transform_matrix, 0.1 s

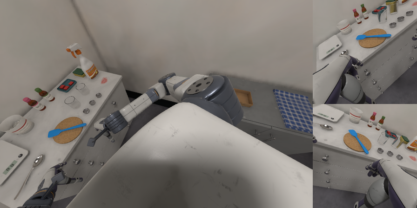R 413 -15 192, -2 25 -97, 100 8 0, 94, tips 15 -12 123, 19 106 124, 4 89 124, -13 97 123, -28 101 104. L 397 187 193, 2 -26 -97, -100 -8 0, 72, tips 15 12 123, 15 -106 123, 6 -43 74, -10 -41 66, -21 -39 59. Base. Camera 91 -55 764, 32 -42 -85, -80 -60 0
right matrix: -0.077 0.997 -0.020 0.413 0.964 0.080 0.252 -0.015 0.253 0.000 -0.967 0.192; gripper: 0.094; thumb: 0.015 -0.012 0.123; index: 0.019 0.106 0.124; middle: 0.004 0.089 0.124; ring: -0.013 0.097 0.123; little: -0.028 0.101 0.104
left matrix: 0.079 -0.997 0.024 0.397 -0.963 -0.082 -0.256 0.187 0.257 -0.003 -0.966 0.193; gripper: 0.072; thumb: 0.015 0.012 0.123; index: 0.015 -0.106 0.123; middle: 0.006 -0.043 0.074; ring: -0.010 -0.041 0.066; little: -0.021 -0.039 0.059
base: 0.000 0.000 0.000

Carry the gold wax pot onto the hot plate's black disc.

right gripper: 0.071; index: 0.016 0.106 0.124; middle: 0.006 0.044 0.078; ring: -0.011 0.039 0.075; little: -0.021 0.038 0.081
left gripper: 0.071; middle: 0.006 -0.043 0.073; ring: -0.010 -0.040 0.065; little: -0.021 -0.039 0.060
